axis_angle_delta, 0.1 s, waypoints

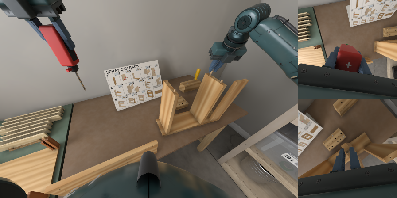R 572 -316 355, 37 -4 -93, -11 -99 0, 13. L 447 263 492, 26 0 -97, 1 -100 0, 42. Base. Head 0 42. Camera 113 0 570, 74 0 -67, 0 -100 0

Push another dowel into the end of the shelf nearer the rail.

right position: -0.1 0.0 0.5; rotation: 0.17 -0.74 0.65 0.7
left position: 0.0 0.0 0.1; rotation: 0.22 -0.13 -0.97 0.5; gripper: 3.2
base: 0.0 0.0 0.0
head: 0.3 0.0
